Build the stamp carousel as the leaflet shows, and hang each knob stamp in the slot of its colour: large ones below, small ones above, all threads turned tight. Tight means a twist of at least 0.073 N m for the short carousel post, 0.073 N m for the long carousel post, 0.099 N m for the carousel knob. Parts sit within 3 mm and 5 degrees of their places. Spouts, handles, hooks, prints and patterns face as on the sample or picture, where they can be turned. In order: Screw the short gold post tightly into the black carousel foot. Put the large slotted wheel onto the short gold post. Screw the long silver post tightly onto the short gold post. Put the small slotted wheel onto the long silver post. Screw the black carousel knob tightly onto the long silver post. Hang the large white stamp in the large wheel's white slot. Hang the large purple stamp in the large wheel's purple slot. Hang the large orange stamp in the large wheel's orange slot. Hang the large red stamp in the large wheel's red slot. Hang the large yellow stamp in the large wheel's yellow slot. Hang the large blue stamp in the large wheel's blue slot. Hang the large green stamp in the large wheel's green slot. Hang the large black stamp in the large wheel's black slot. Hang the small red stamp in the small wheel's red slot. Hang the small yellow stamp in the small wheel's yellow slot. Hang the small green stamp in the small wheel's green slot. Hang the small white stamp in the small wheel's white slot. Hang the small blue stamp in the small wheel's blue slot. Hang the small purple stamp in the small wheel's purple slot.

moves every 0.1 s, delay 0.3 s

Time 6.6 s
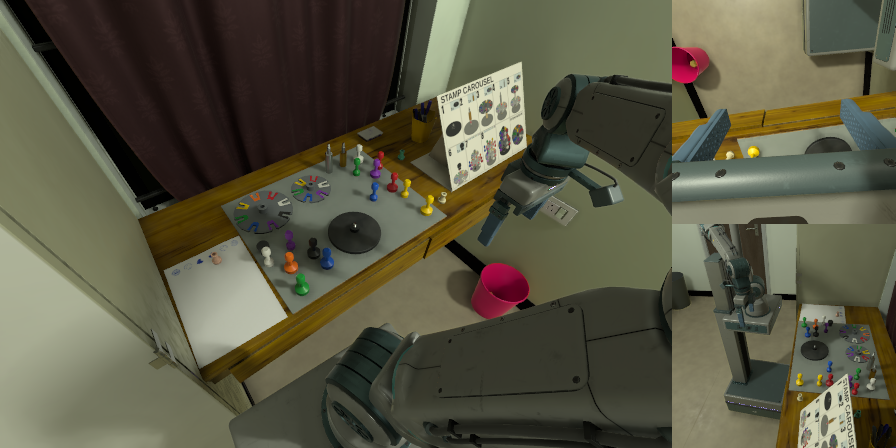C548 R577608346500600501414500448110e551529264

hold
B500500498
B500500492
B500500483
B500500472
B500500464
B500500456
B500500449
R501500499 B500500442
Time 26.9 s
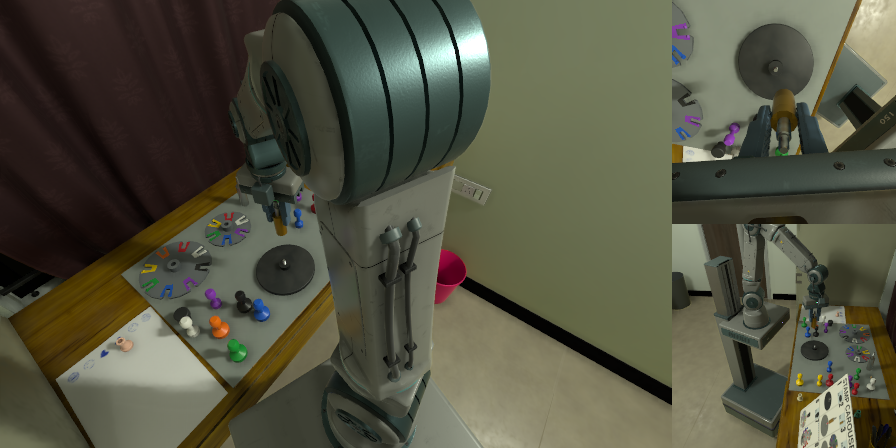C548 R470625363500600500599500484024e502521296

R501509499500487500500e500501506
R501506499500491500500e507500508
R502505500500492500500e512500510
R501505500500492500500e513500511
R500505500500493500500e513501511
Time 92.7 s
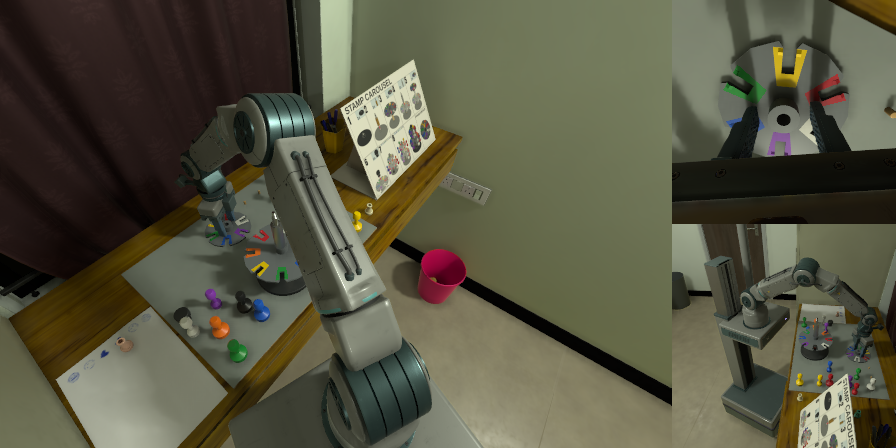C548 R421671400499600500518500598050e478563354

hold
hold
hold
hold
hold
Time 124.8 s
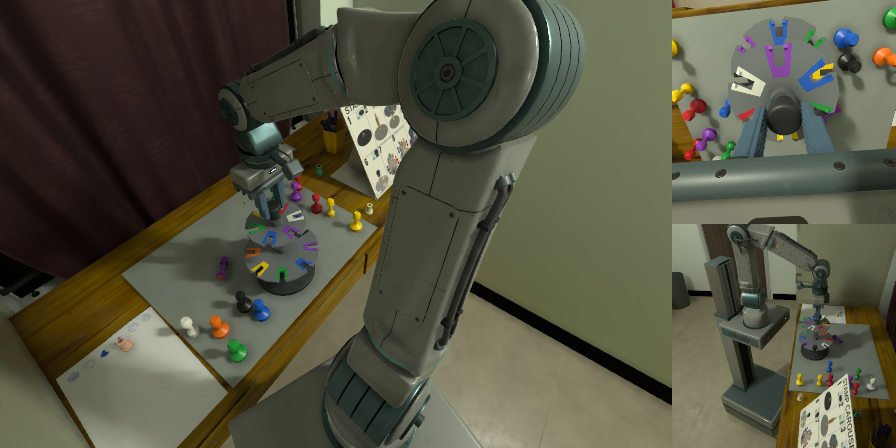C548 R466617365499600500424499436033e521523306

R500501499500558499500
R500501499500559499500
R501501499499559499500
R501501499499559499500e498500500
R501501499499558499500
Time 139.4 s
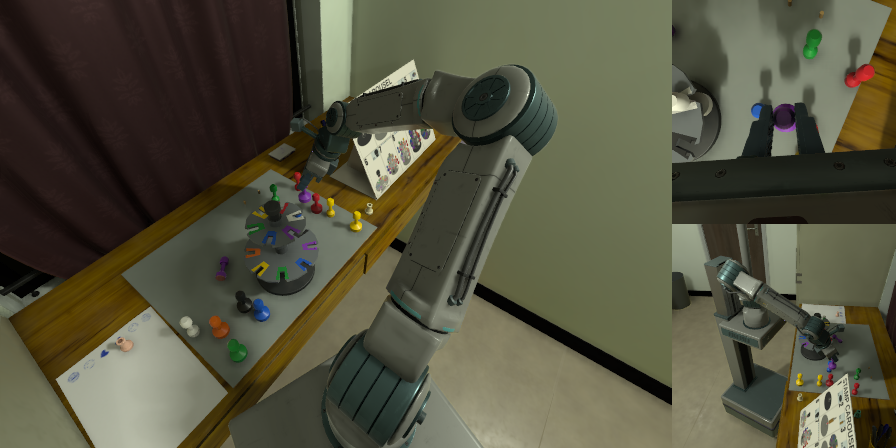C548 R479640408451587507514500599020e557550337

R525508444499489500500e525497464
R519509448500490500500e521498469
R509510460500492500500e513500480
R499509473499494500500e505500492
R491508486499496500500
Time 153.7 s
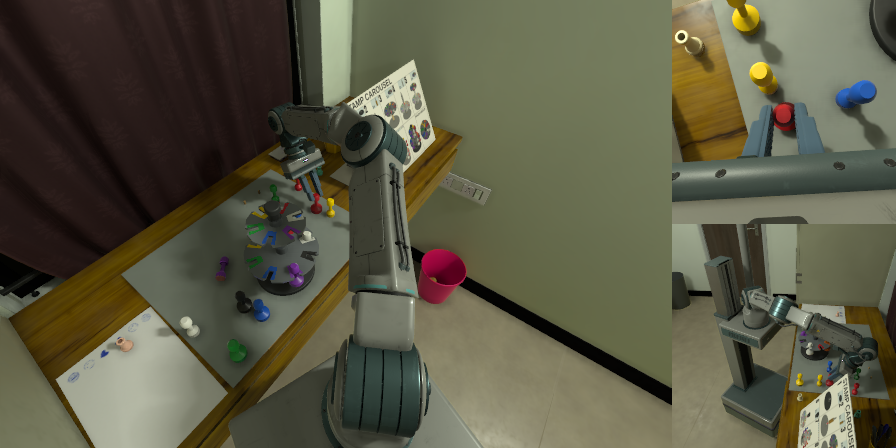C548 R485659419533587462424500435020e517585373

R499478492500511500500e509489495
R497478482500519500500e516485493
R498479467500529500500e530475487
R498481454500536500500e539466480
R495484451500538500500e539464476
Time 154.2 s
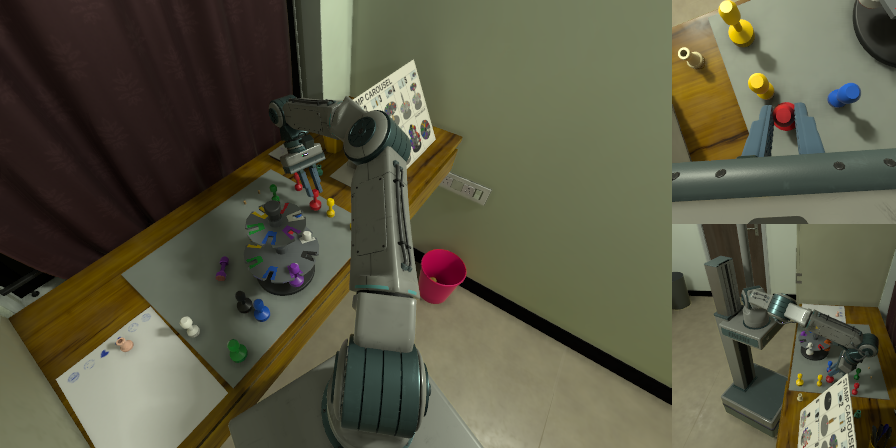C548 R484651414524587457412500452020e521580371

R489487456500535501500
R484492468499528501500
R482496479499521500500
R482501491499517500500
R483504497500514500500
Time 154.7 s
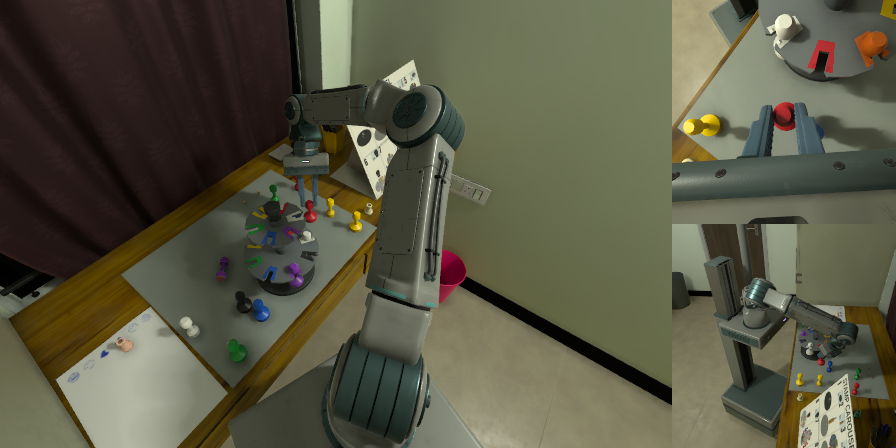C548 R480645394498587451400500504020e536565361

R488506495500510500500
R492506490500506500500
R497504491
hold
R500500500
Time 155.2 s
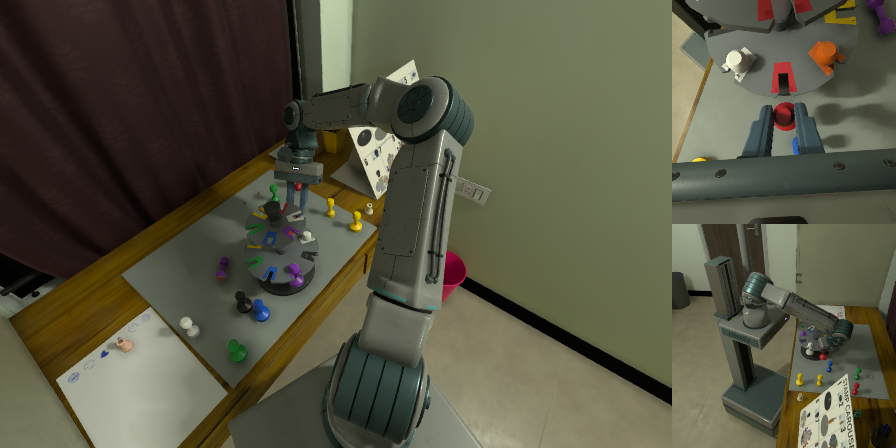C548 R473647390488587452403500525020e536562359

hold
hold
R500498498e504501499
R499497495
R498498489
R496499484
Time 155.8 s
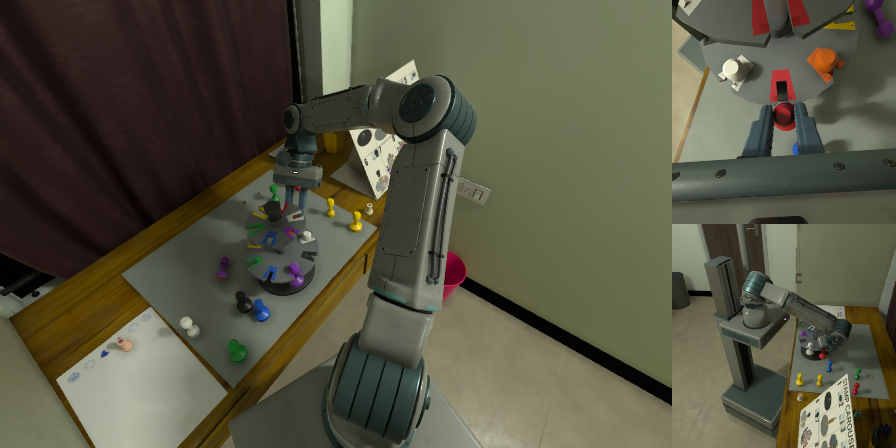C548 R473647389487587452403500526020e536562358

R496500484
R496501487
R498503492500500501500
R499504496
R500503499
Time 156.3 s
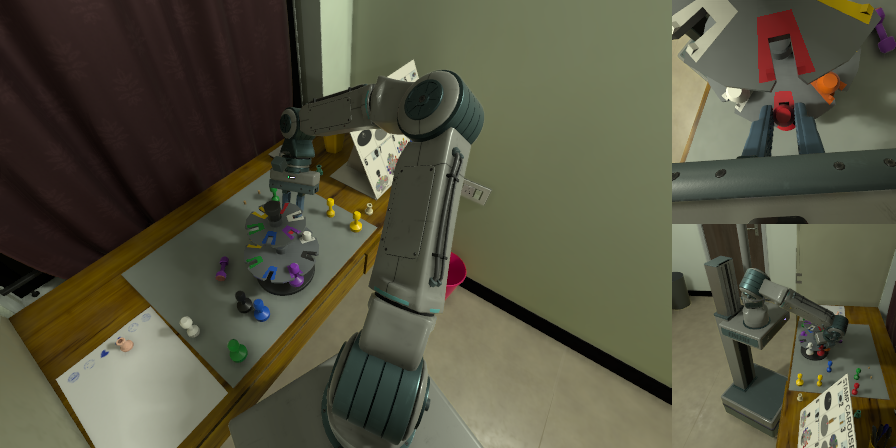C548 R471646382487587452403500526020e537559356

R500503500500500500510
R500502500
hold
hold
hold
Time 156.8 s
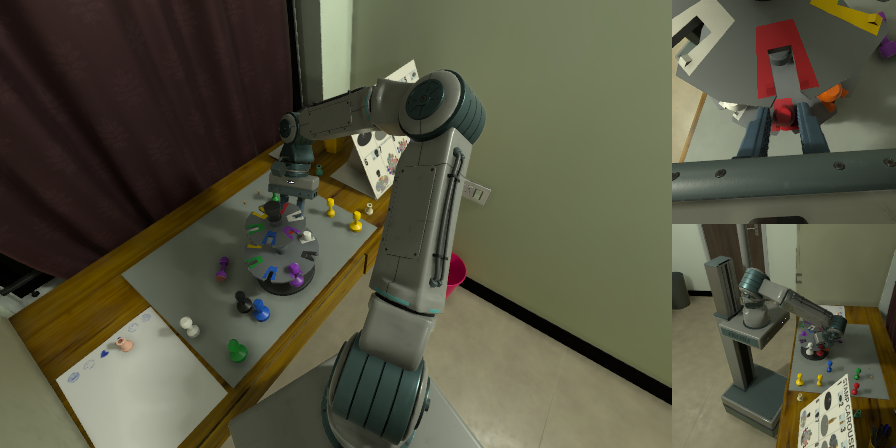C548 R471648381487587452403499526030e538559356

hold
R501494505500500499500
R504489511500499499508
R509484517500493499500
R515485520500484500500
R528491520500475500500e500512509
R542501519500467500500e505515509
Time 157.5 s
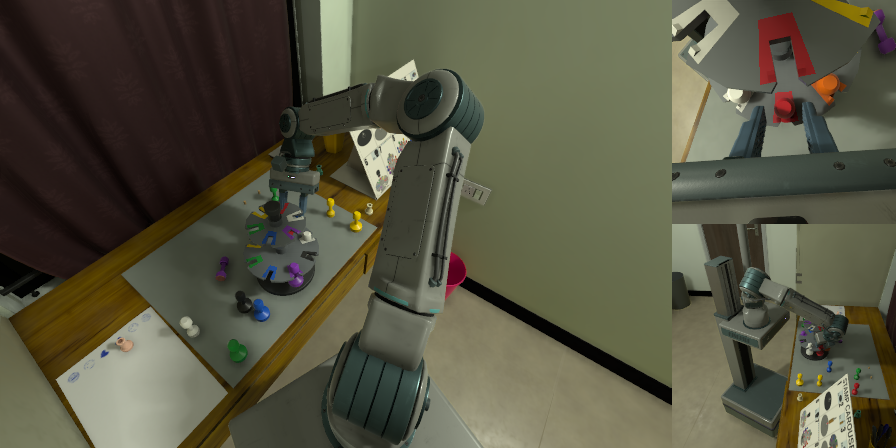C548 R473644385489587452403500522038e536559356

R557509518500460500500e510513506
R562513517499455500500e512510503
R562514516499455499500e515507499
R557514516500459499500e517504496
R543511513500468500500
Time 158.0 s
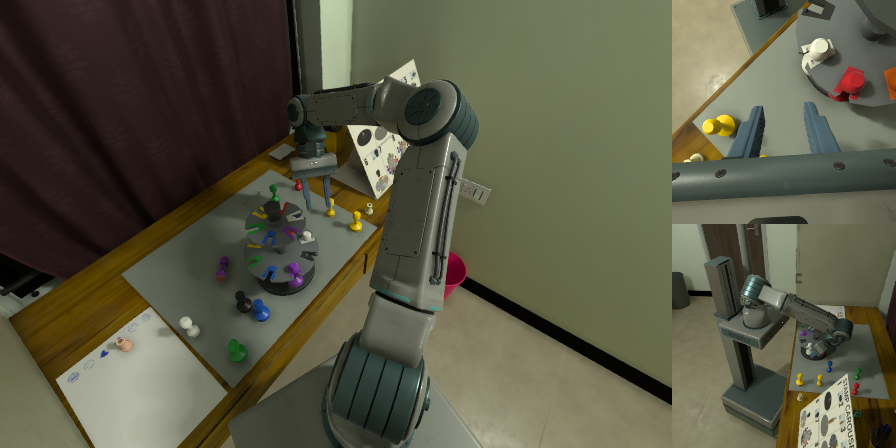C548 R498646396522587455410500456038e540565360

R528507508500479500500
R513503503500490500500
R504501501
hold
hold
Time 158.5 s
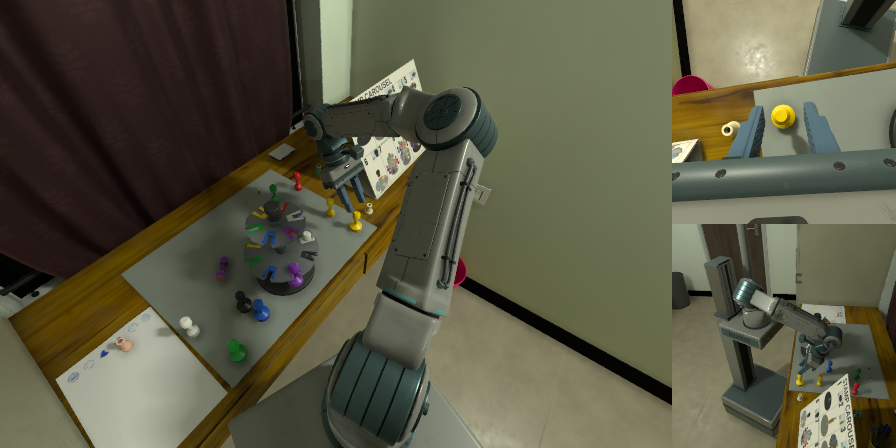C548 R514650400538587467435500424038e546566358

hold
R500507500
R500514501501499500500
R500519501
R500518500
R500515500
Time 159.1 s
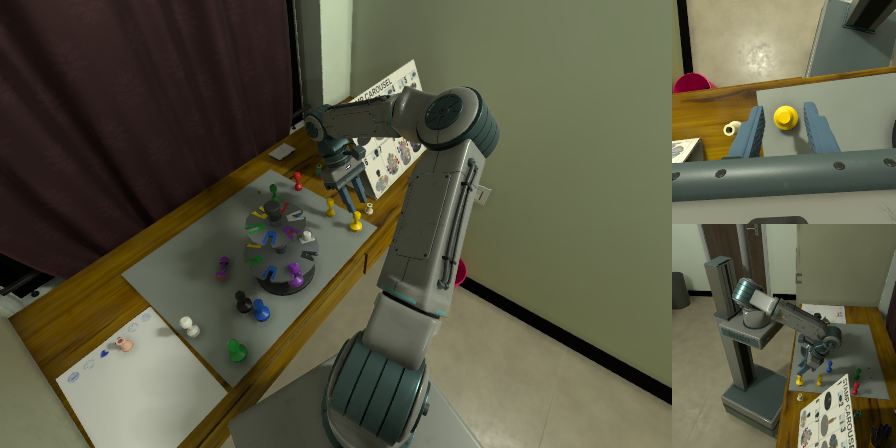C548 R514651400538587468435500424038e546567359

R500510500e502508504
R500505500
hold
R500501500
R500500500500500500479
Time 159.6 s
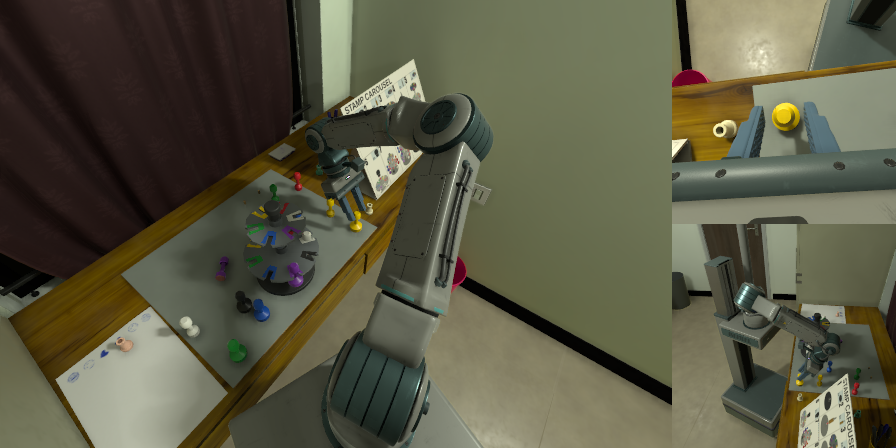C548 R514659401538587469436501423038e546570361

R500500500
hold
hold
hold
R500500500500500500495
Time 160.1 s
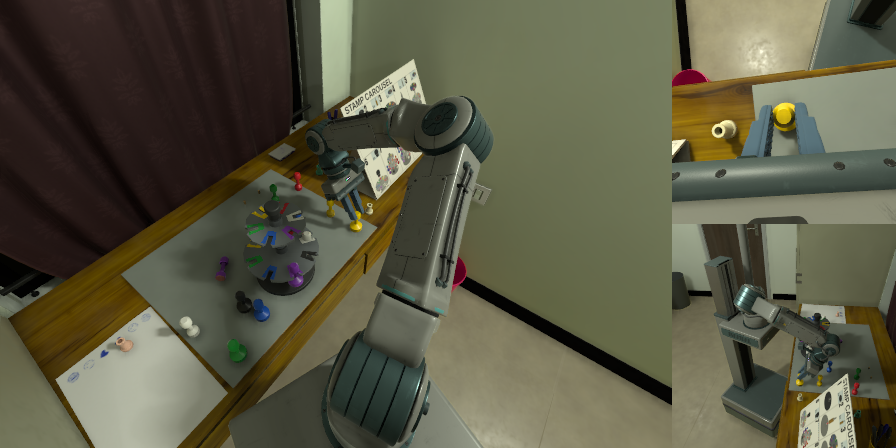C548 R515659401538587469436501423021e546570361

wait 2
R500492500
R498484500500499500500
R489476499500498500500
R478474498500496499500
R461473497500494499500e478491503
R448474495500492500500e470494506
R440477495500491500500e463496508
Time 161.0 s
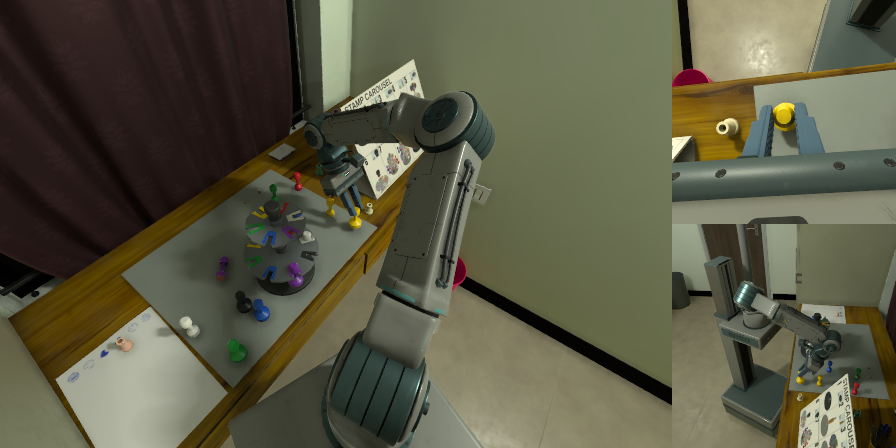C548 R512652400539587469437501422020e543566359

R438480494500491500500e459499509
R437486494499492500500e456504510
R436492494500492500500e453508510
R436500493500491500500e447505505
R437505488500491500500e446504501
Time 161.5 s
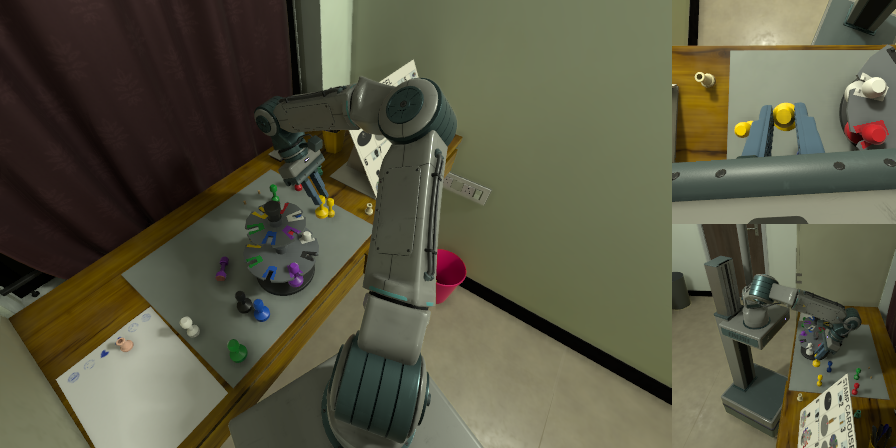C548 R484640398543587475449501414020e524565363

R441508479500491500500e452505499
R446509470500492500500e461506498
R455508461500492501500e469502496
R464507456500492501500e477499494
R480507462500494500500
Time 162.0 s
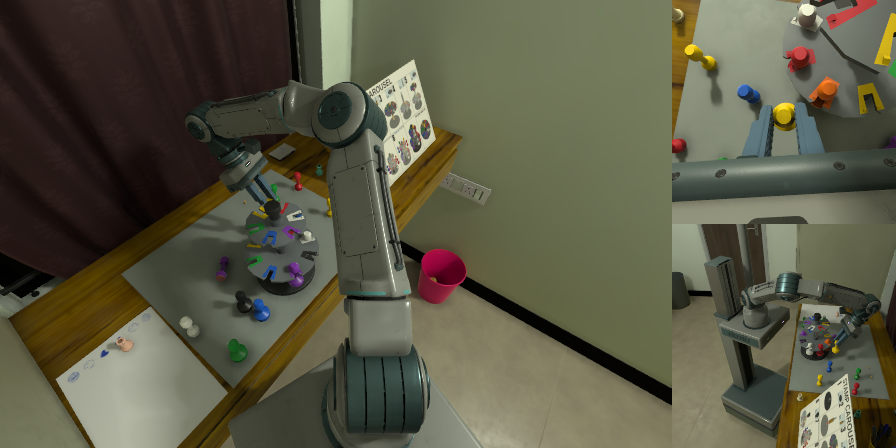C548 R452641391547586482463501407020e499568364

R494507472500496500500
R506507484
R512507492500499500500
R510505497
hold
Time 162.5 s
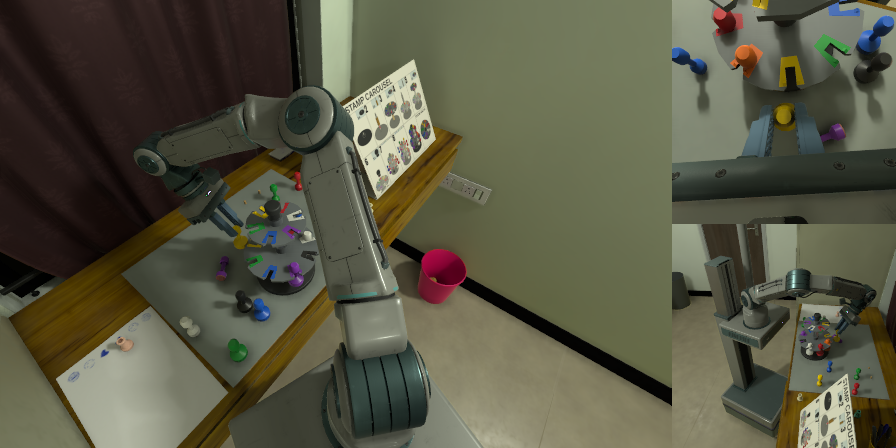C548 R440645373549586487474501404020e493566362

hold
hold
R503499499499500501500
R507498497
R513498496
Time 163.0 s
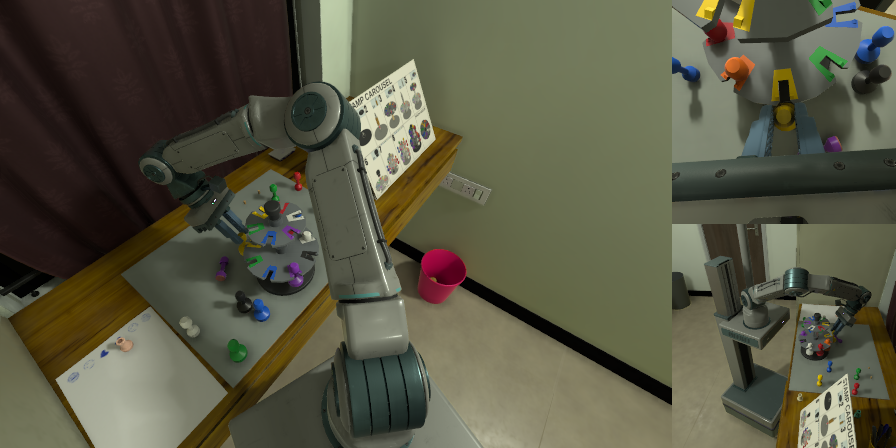C548 R443647372549586488474501403020e495565362

R517499495
R516500496
R513501497e513497501
R508503498
R504504499
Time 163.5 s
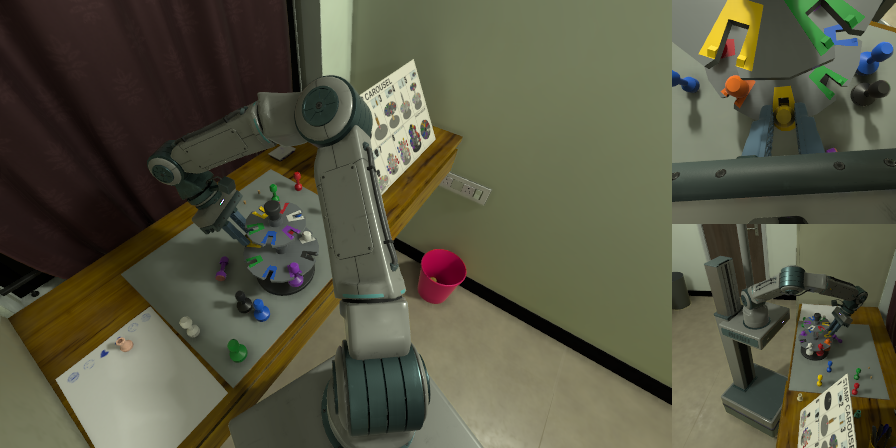C548 R449647370548587487474500403020e501562361

R501504499
R500503499500500501510
hold
hold
hold
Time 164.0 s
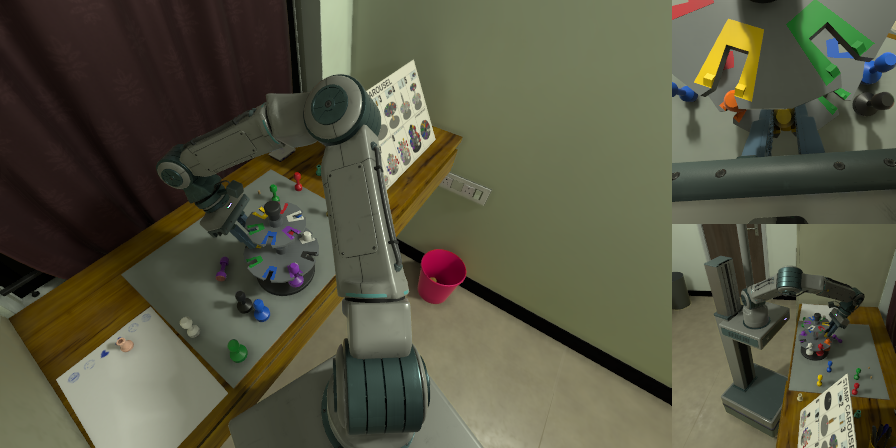C548 R451649369548587487474500403023e503563362

hold
hold
R494494502
R488487503500499500508
R484483501500497500500
R486483495500495499500
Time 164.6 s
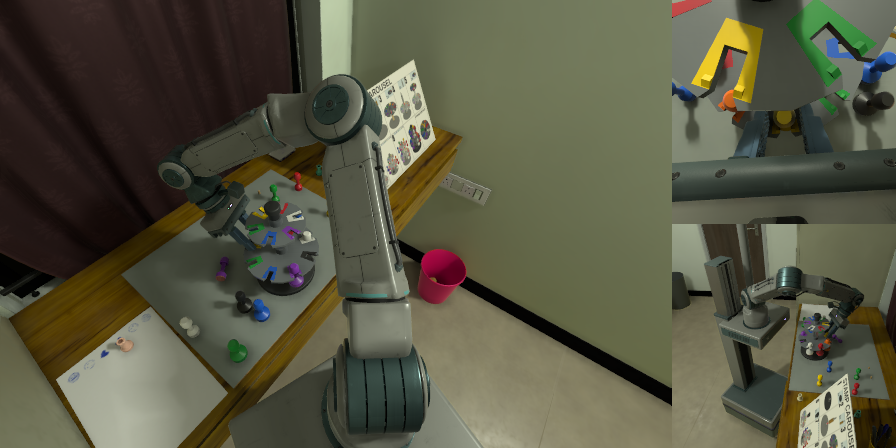C548 R451648369547587487474499403030e502563362

R493488481500492500500
R502495465500489500500e502487490
R512502450500485500500e506484489
R518508443500482500500e506484488
R521513443500482500500e503485488
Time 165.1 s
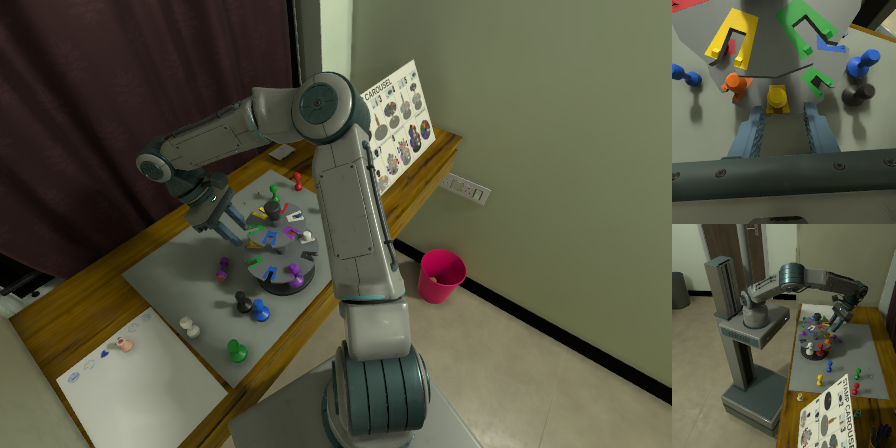C548 R446642365548587491483500402038e499558358

R521516449500484500500e499490491
R517516464500487500500e497496496
R512514478499492500500
R507508491499496500500
hold
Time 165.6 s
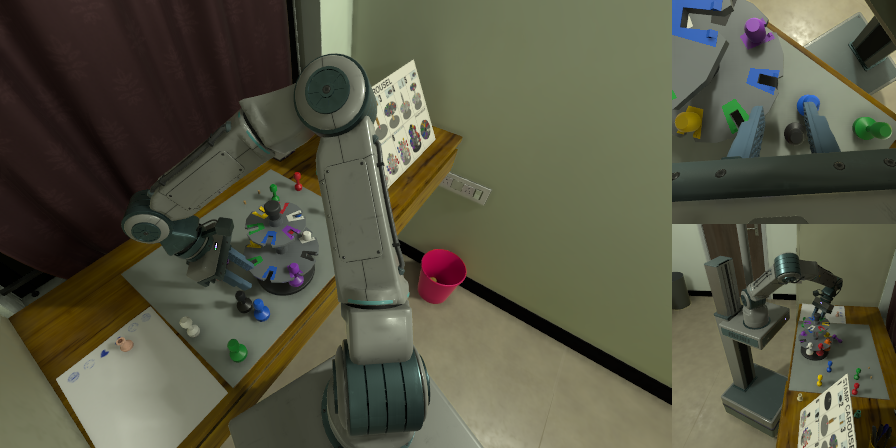C548 R454647338549587506512501401038e500552353

R500500500
hold
R500501500
R501507499
R501514499500501499500
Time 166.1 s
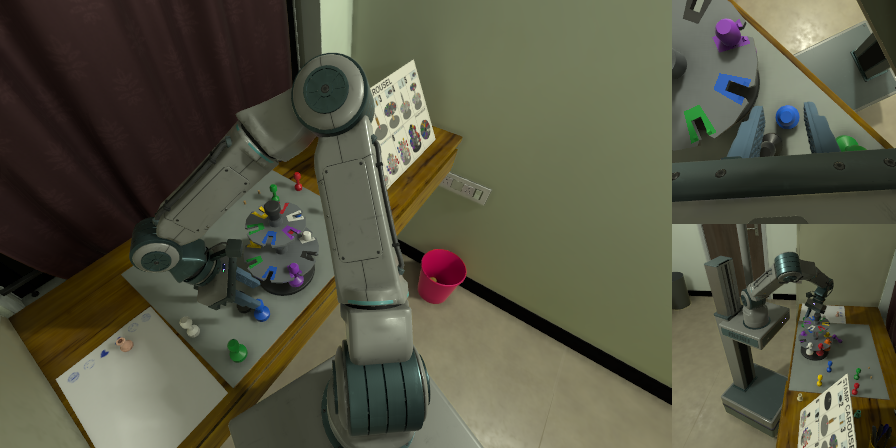C548 R457650334549587509518500402038e499552353

R500519499
R499519500
R500514500
R500510500
R500506500
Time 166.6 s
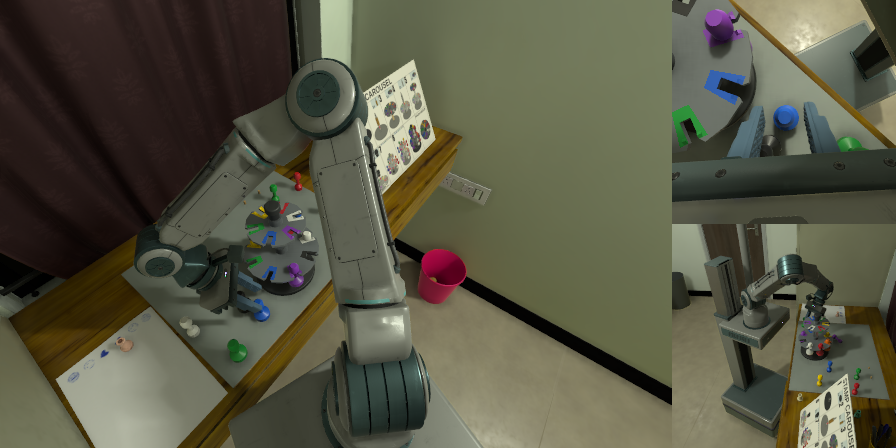C548 R457656334550586508517500401038e496556355

hold
hold
R500500500500500500479
R500500500
hold
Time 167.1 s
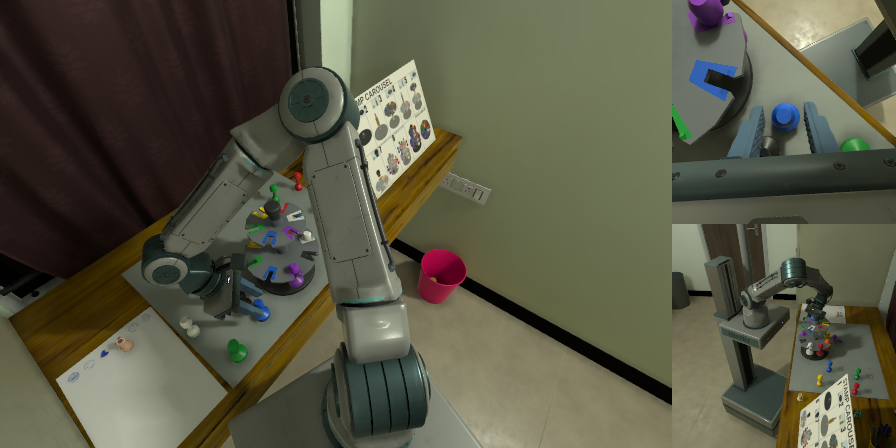C548 R457659334550586508517500401038e494558356

hold
hold
R500500500500500500495
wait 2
R500494500e504498500
R501488500500499500500e507494497
R502483501500490500500e508490494
R502481502500480500500e508486491
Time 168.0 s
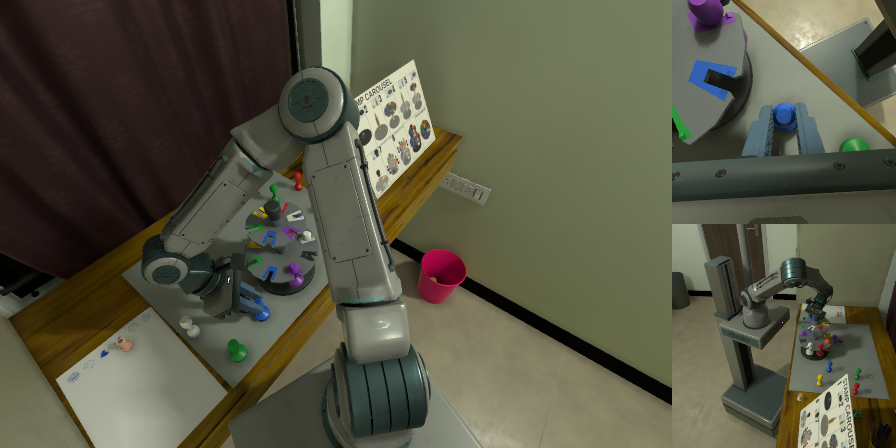C548 R457658334550586508517500401021e495558356

R505477505500470500500e514482488
R507474507500465500500e522480487
R507480508500468500500e523485490
R506490510500477500500e519493495
R504499512500487500500
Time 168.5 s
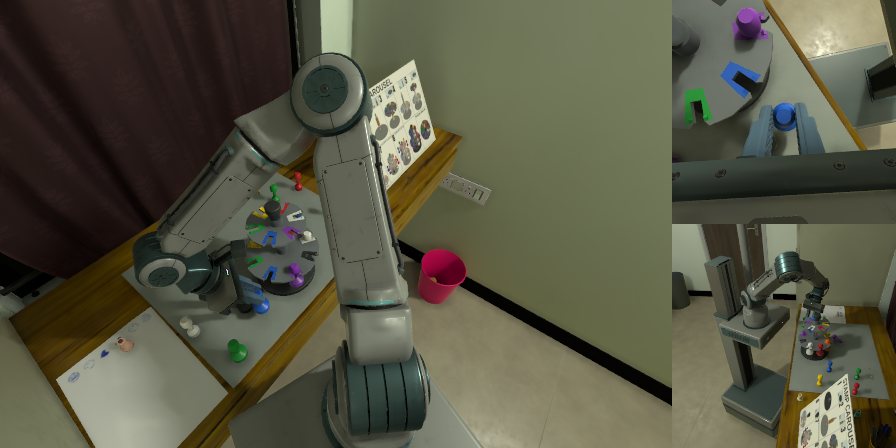C548 R459647336541587529558500418021e502550351

R503502511
R502503507
hold
hold
hold
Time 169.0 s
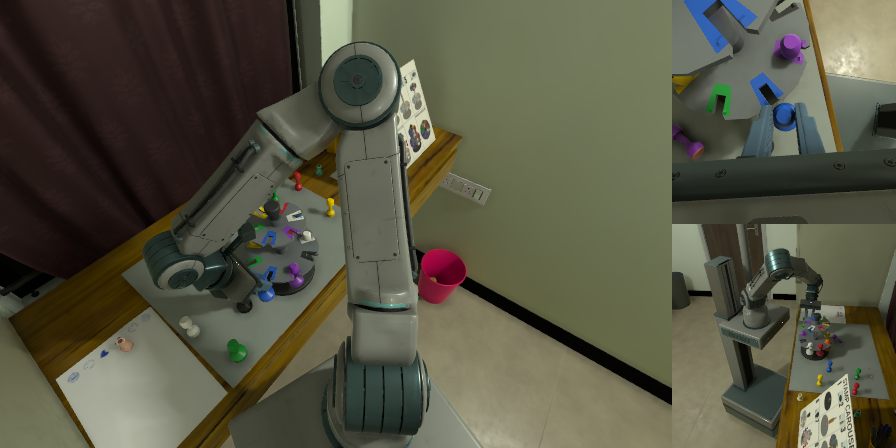C548 R461646341535587535570500429021e508548351

R501501503
R501502507500499500500
R503502513
R504501516
R504500516
R503501512
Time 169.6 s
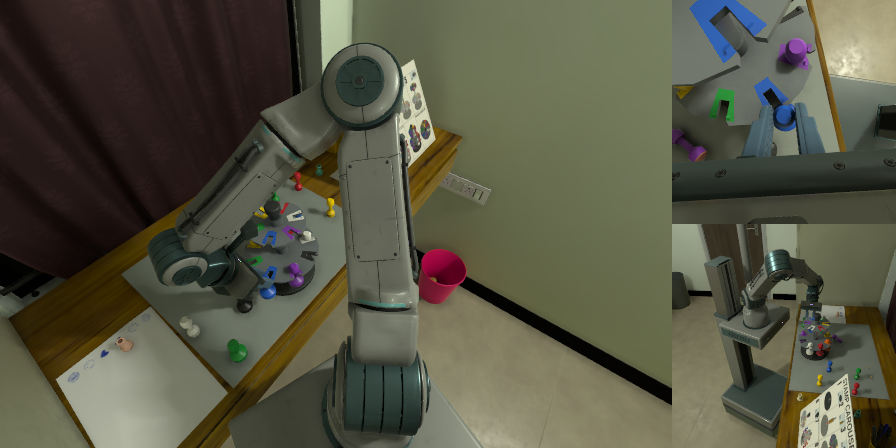C548 R462647343535587535571500429021e510549351

R502502508
R501504504
R500504502
R500503500500500499510
hold
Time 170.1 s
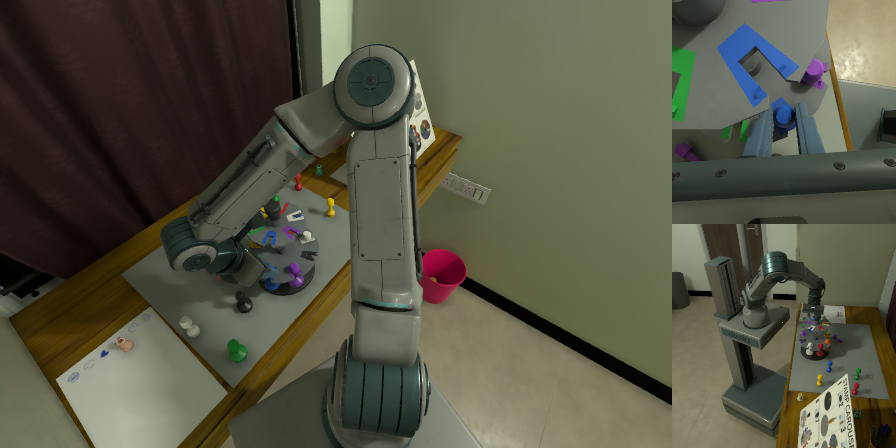C548 R463648349535587535571500429021e513550352

R500501500500500500500
hold
hold
hold
R496494496e499500500
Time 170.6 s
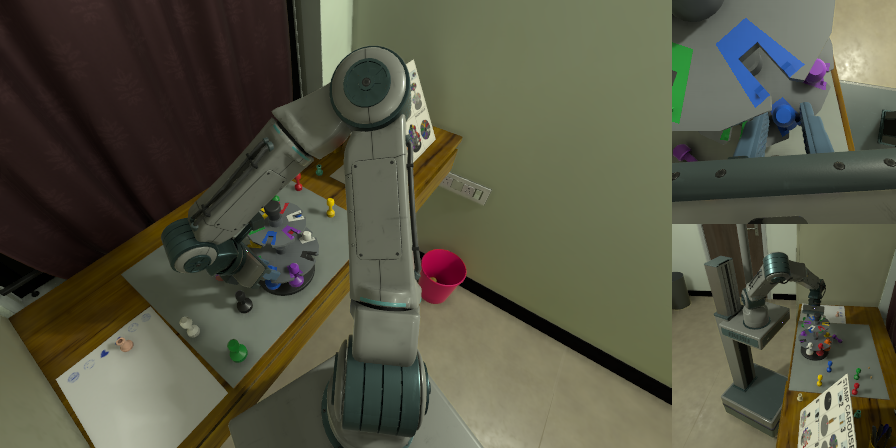C548 R463649349535587535571500429031e512550353

R492488491500502500507
R489485486500509500500
R488485482500518500500
R487491473500529500500e474497495
R486498463500539500500e469502497
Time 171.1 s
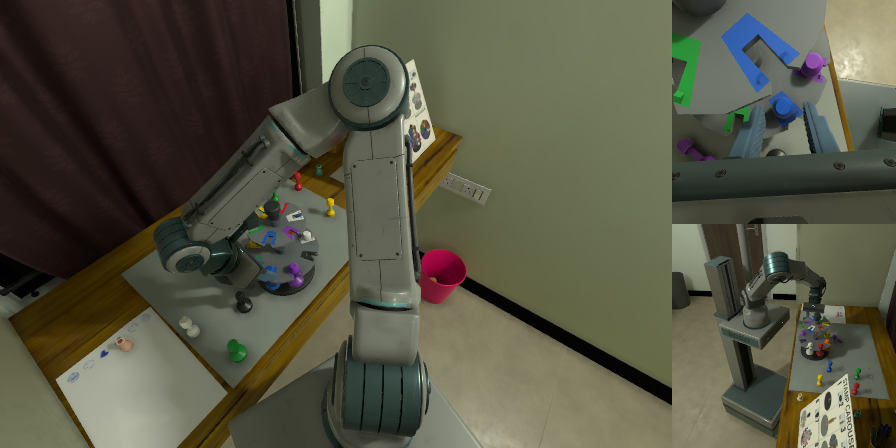C548 R460644345538587532565500424038e510549352

R485507454500547500500e468506499
R485512449500551500500e472507499
R485514450500551500500e479506500
R485513454500547500500e487504500
R488510465500536500500e493502500
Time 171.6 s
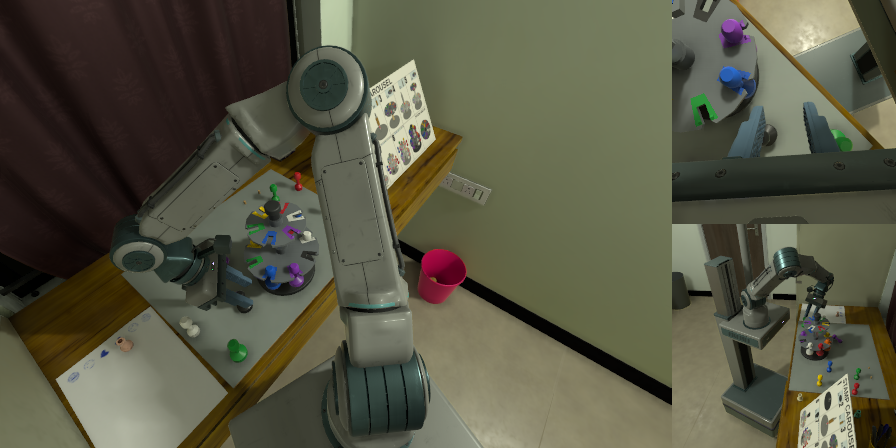C548 R452646324550587497495500400038e496550350

R492507478500524500500
R497504490500512501500
R499501497
hold
R500500500
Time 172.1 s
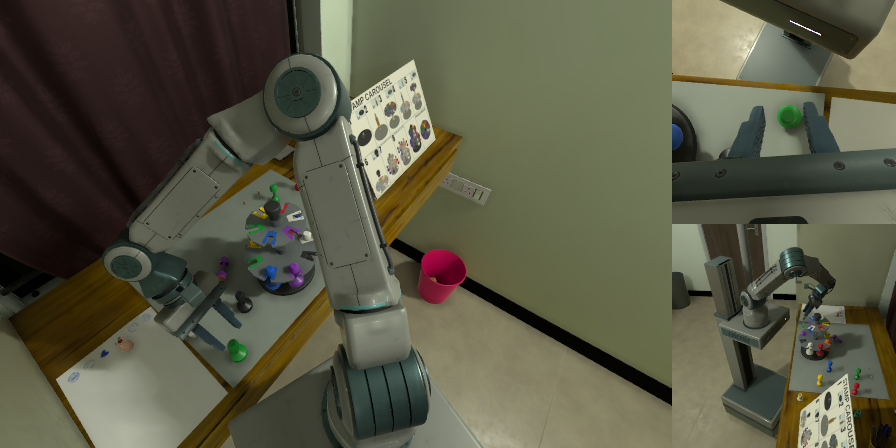C548 R448650311544587475450501413038e491550349

R500501500
R501507499
R501514499
R501518499499500500500
R500518500
R500515500
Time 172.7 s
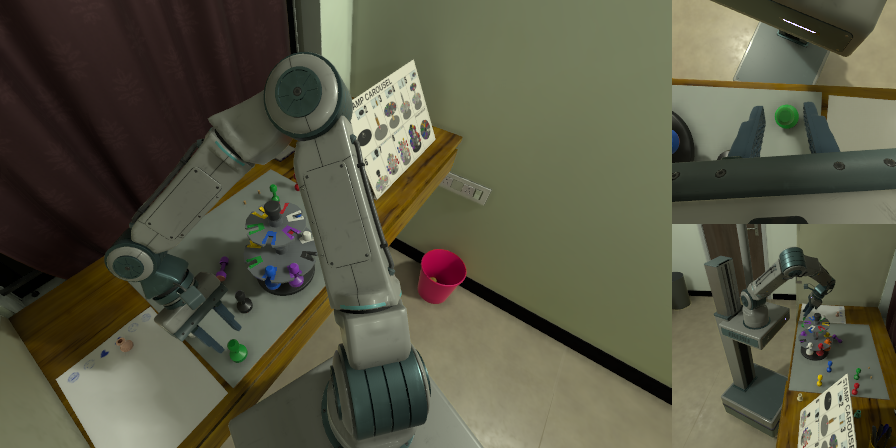C548 R448652311543587475450500414038e490552350

R500511500
hold
R500502500
hold
R500501500500500500480
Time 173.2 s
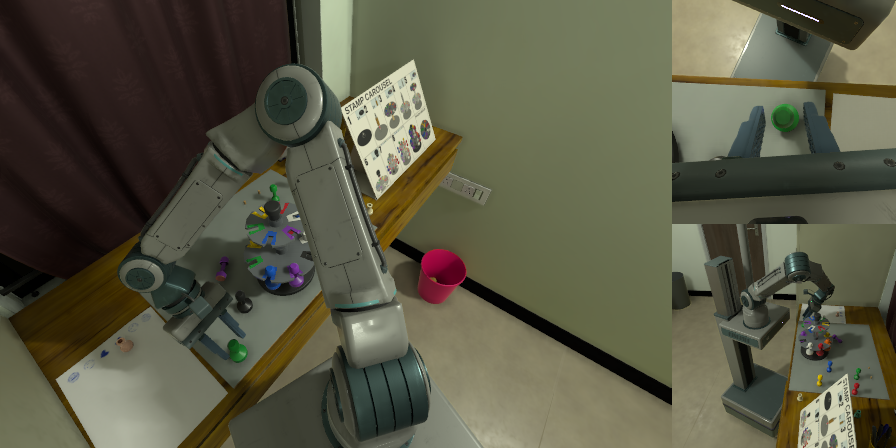C548 R448659310543586474450500414038e487555352

R500500500
hold
R500500500500500500495
R500500500
hold
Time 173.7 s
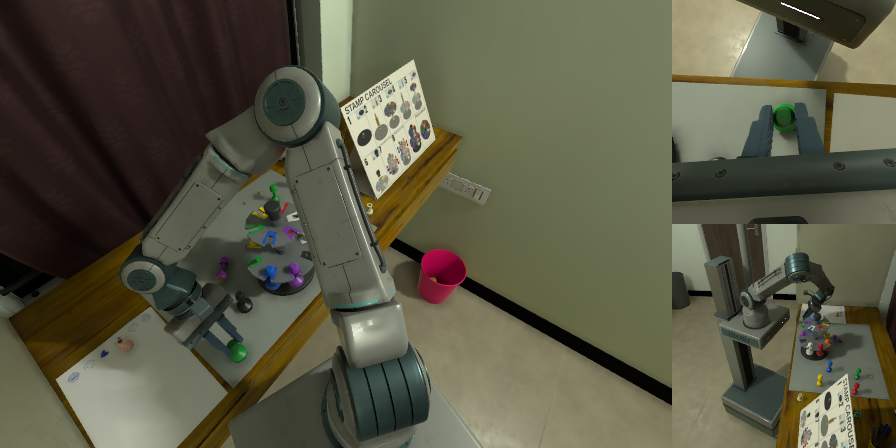C548 R448660310543586474450500414021e487555352

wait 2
R500492500500499500500e504498499
R500484502500498500500e507493497
R497478508500495500500e507492496
R492477516500492500500e504494497
R483480530500488500500e498502501
R477484544500484500500e493509505
R474488553500482500500e489514507
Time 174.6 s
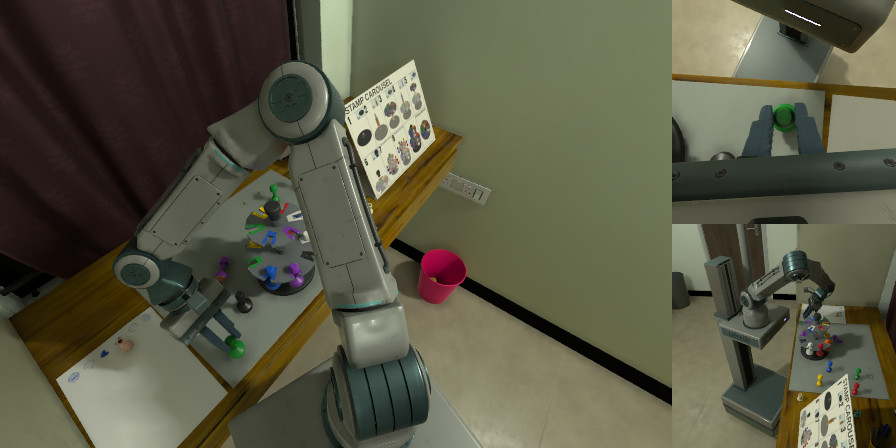C548 R446652314545587477456499410021e490553351

R476490556500482500500e489515508
R487493553501483500500e496511508
R501496547501485500500e505506507
R515500536501487500500e514501505
R524503525500489500500e520497504
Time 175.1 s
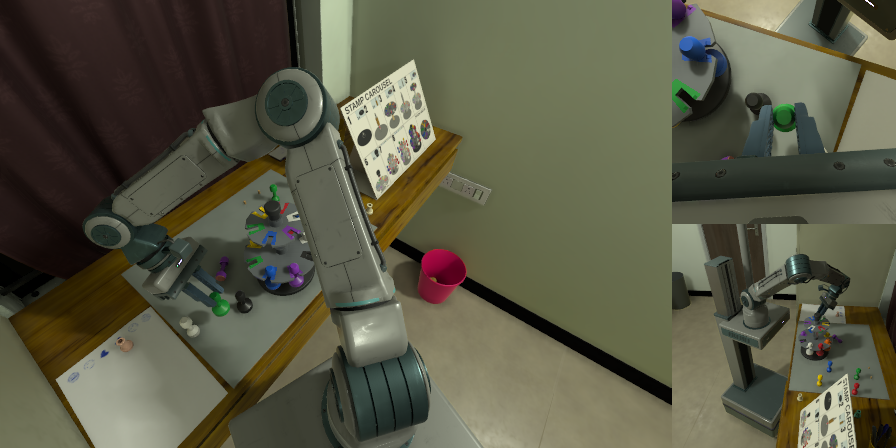C548 R436645336549587489481499402021e487558355

R524506515500493500500e518496503
R518507510500496500500e514498502
R509505505e507500501
R503502502e503500501
hold
